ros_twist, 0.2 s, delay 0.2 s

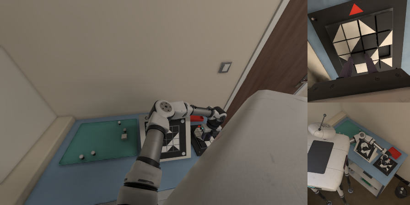R 324 -608 42, 0 0 -100, -55 -83 0, 35. Base. Head -40 37. Camera 236 -56 664, 61 -52 -60, -65 -76 0

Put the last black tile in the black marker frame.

twist: {linear: {x: 0.000, y: 0.000, z: 0.000}, angular: {x: 0.00, y: 0.00, z: 0.00}}
gripper: {position: 0.047}
cmd_vel: {linear: {x: 0.000, y: 0.000}, angular: {z: 0.00}}
head: {pan: 0.00, tilt: 0.00}
